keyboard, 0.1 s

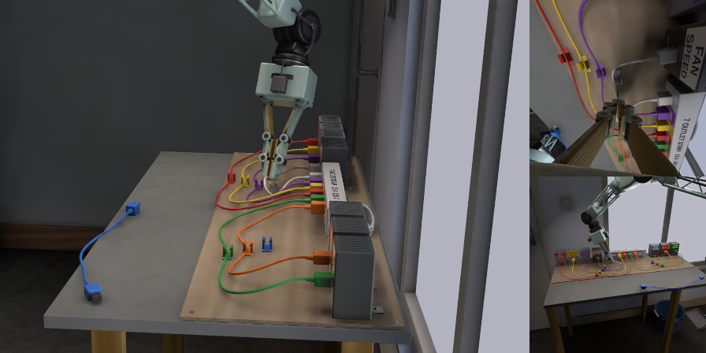R 28 460 1705, -15 91 -38, 93 1 -36, 3. Base. Camera 1330, 1 27 96, 100 -3 0

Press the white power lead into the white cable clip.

> d2 f1 s1 x3
